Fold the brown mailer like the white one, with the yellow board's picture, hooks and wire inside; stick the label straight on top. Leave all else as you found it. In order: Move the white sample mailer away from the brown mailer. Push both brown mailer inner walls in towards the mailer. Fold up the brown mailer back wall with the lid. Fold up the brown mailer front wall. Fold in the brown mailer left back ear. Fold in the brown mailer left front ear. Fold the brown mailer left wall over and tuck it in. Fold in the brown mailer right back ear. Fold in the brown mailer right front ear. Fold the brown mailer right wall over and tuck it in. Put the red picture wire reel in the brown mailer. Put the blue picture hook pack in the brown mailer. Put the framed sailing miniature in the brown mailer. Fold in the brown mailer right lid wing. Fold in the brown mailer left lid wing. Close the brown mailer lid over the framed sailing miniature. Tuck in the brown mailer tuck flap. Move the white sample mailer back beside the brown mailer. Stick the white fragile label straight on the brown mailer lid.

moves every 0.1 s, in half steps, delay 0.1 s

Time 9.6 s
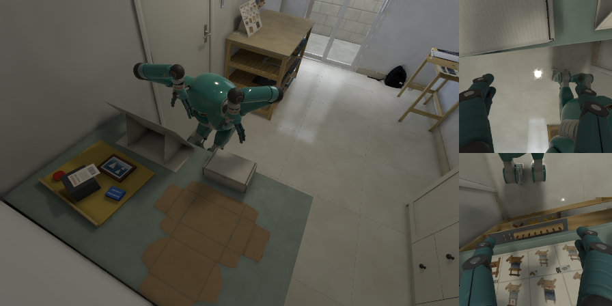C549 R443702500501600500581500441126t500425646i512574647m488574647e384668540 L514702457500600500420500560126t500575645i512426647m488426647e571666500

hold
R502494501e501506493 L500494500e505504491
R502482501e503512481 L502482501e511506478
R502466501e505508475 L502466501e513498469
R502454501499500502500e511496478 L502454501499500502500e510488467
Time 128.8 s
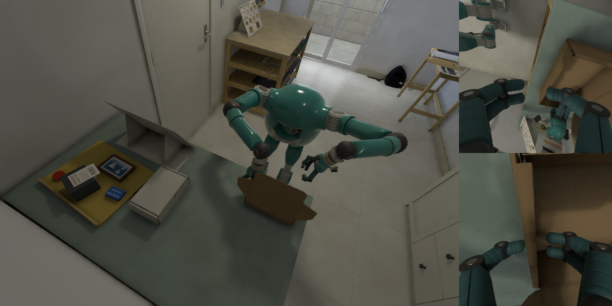C549 R541731388495597475589493454032t500474630i512524631m488524630e513674470 L598704399462591518471507405030t500524629i512477631m488477631e691662413

hold
hold
hold
R502474510500502506500t500502500i500498500m500498500e505472507
R506448518501502511500t500504500i500497500m500497500e509460508
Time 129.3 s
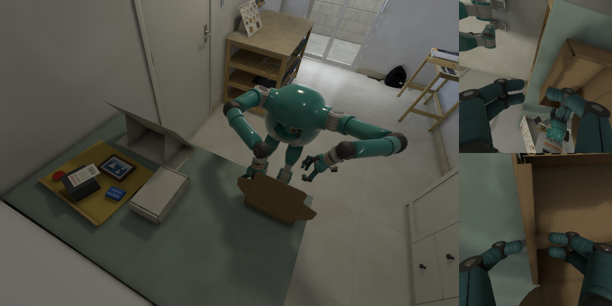C549 R541730388495597475589493454037t500472630i512526630m488526630e513674471 L598704399462591518471507405030t500524629i512477631m488477631e691662413

R515436513501502511500t500505499i500498500m500498500e519460503
R524450502501502508500t500502500i500498500m500498500
R536478489t500502498i500498499m500498499
R541512483t500499500i500499500m500499500
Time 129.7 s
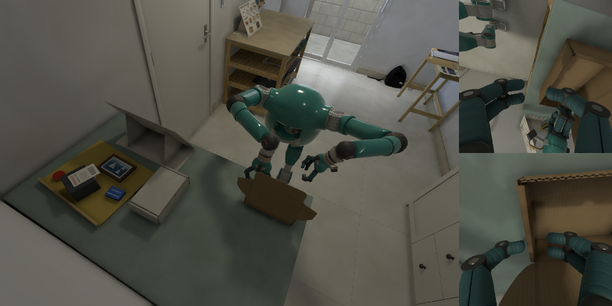C549 R546719389487596475588499453029t500477629i512523630m488523630e518665470 L598704399462591518471507405030t500524629i512477631m488477631e691662413

R527526486t500501499i500498499m500498499
R510528495t500499501i500500501m500500501
R498526499
R497530500
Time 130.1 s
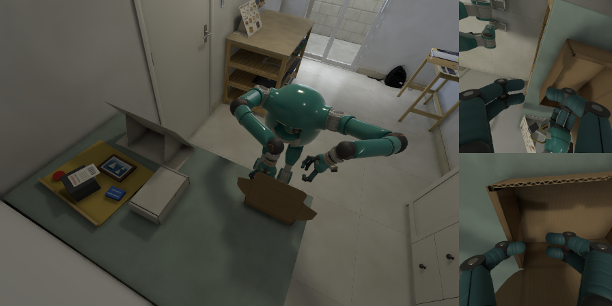C549 R549722387487596475588500453028t500477628i512522630m488522630e521667468 L598704399462591518471507405030t500524629i512477631m488477631e691662413

R500530500t500498503
Rt500497504
R499526502501500498500
Rt500496505
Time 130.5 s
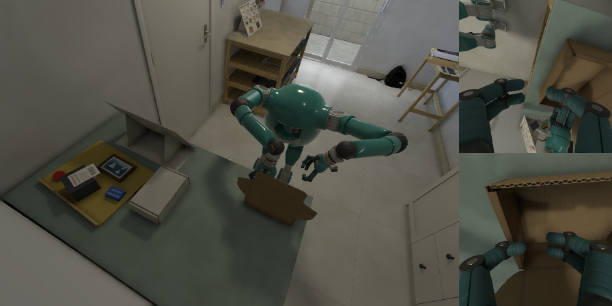C549 R549723387486596475588501453028t500478627i512523631m488523631e521668467 L598704399462591518471507405030t500524629i512477631m488477631e691662413

Rt500496506
Rt500495506
Rt500495506
Rt500495506
R497528500
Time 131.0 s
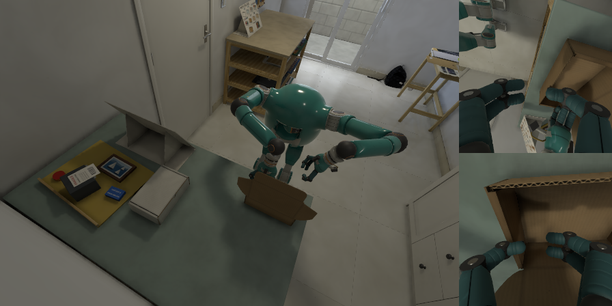C549 R549723387485596475588502453029t500477628i512523631m488523631e522667467 L598704399462591518471507405030t500524629i512477631m488477631e691662413

R497532500
R497536500
Rt500495506
hold
Rt500494506
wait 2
R494508500
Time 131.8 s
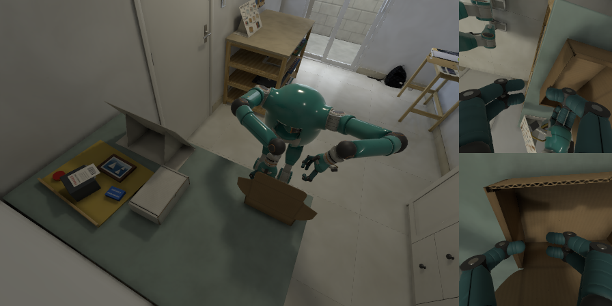C549 R550722387484596475588502453029t500476629i512523631m488523631e522667467 L598704399462591518471507405030t500524629i512477631m488477631e691662413

R493476502
R491436508500500494500
R483408520500498494500t500501498
R460430547504494495500t500504496
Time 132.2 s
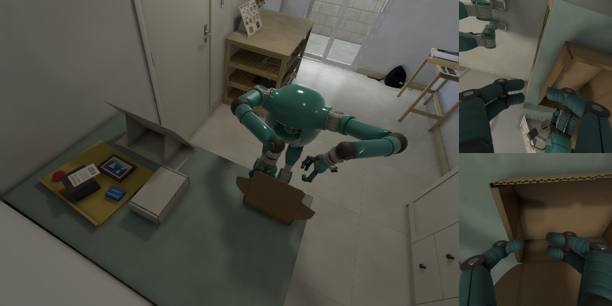C549 R548716388486596476588501453034t500471635i512523631m488523631e522665468 L598705399462591518471507405030t500524629i512477631m488477631e691662413

R436468572507490495500t500504496
R424490583508488497500t500503497
R423494584508488497500
R427496585508488497500e429496577
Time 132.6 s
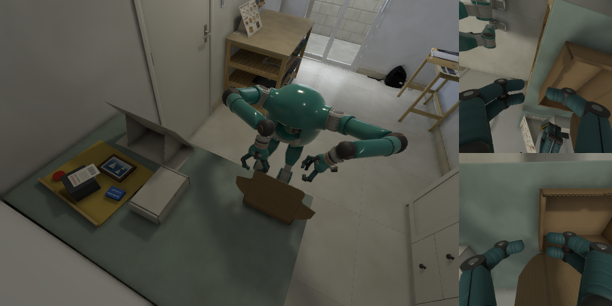C549 R537706401490597479591500459030t500475630i512523631m488523631e509660480 L598704399462591518471507405030t500524629i512477631m488477631e691662413

R426496587511488496500
R424494585511488496500
R428496578508490497500
R456498549506494500500
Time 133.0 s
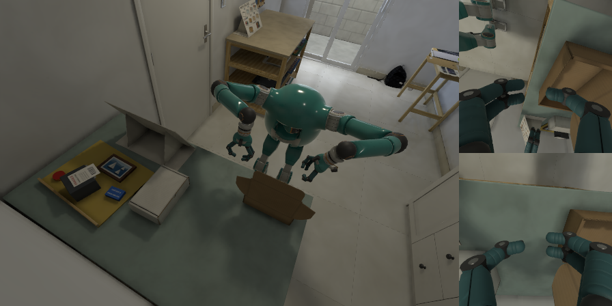C549 R521705420495599484595500467029t500476630i512523631m488523631e495660497 L598704399462591518471507405030t500524629i512477631m488477631e691662413

hold
R501500498503500500500
hold
hold
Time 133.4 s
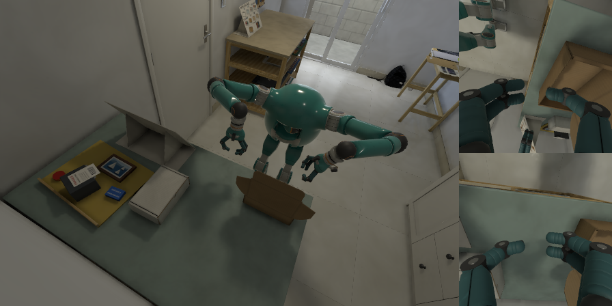C549 R516705426496599487595500470029t500476629i512523631m488523631e491661503 L598704399462591518471507405030t500524629i512477631m488477631e691662413

hold
R500492500 L500492500
R502478501e498494499 L501478498e500502494
R502464501497500500500e497484497 L502464501e499496492
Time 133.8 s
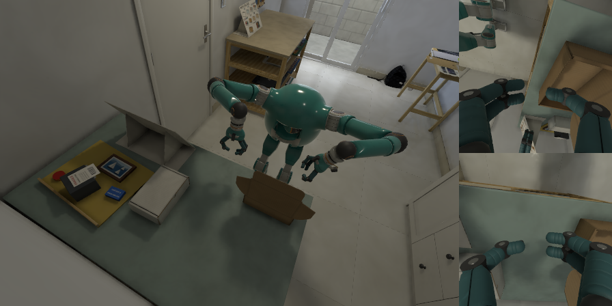C549 R515704427496599487595500470029t500476629i512523631m488523631e491661502 L598703399462591518471507405030t500524629i512477631m488477631e691662412

R500452500e501472498 L500454500499500502500e500480494
R500444500e505466497 L500446500e496472499
R502446501e507466498 L502444501e494472500
R502458501e506468500 L502458501e497472500
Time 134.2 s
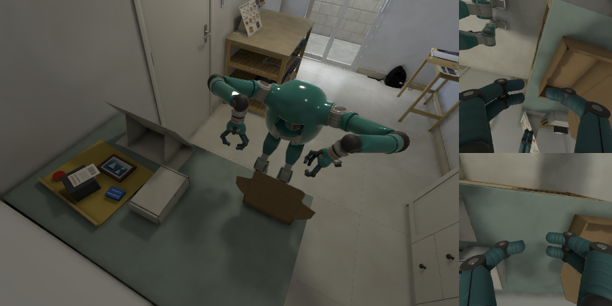C549 R516694427496599486595500470029t500476629i512523631m488523631e491656502 L598694399461590518471506404030t500524629i512477631m488477631e690658412

R500460500499500502500e506464502 L500460500e497466503
R500456500e507460504 L499458502497500500500e499464504
R500458503e507460504 L500458503e498464506
R502460501e509460505 L502460501e499462507
